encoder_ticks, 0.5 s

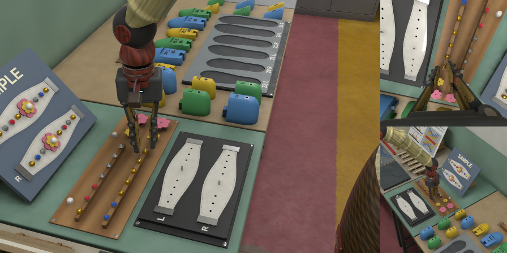R joints 14 32 30 82 0 36 60, 631 -146 54, 0 0 -100, 96 27 0, 21. Torso joints 254. Camera 362 523 651, 19 -77 -62, -97 -23 0
2205,2412,2389,2979,2052,2455,2734,21,254

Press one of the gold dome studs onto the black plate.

2205,2427,2395,2973,2052,2440,2734,21,254
